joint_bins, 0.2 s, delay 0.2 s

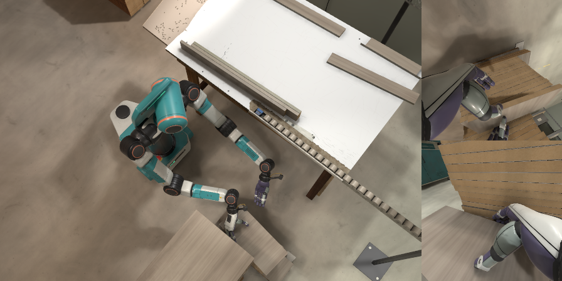R joints 56 -1 -32 68 -38 -81 135, 764 -125 364, 65 2 -76, 4 -100 0, 93, tips 15 -10 122, 21 103 119, 4 106 123, -13 106 119, -28 102 98. L joints 56 12 -14 57 66 -61 105, 753 83 341, 46 -89 -3, 1 -3 100, 46, tips 15 -17 122, 21 -78 123, 4 -78 123, -12 -79 120, -28 -80 107. Torso joints 13. Camera 941 -359 2439, -29 24 -92, 75 65 -7

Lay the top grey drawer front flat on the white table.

147 124 116 98 140 134 141 255 128 128 128 128 128 128 128 128 128 128 128 128 128 128 128 128 128 128 128 128 128 128 125 128 128 128 128 128 128 128 128 128 128 128 128 128 128 128 128
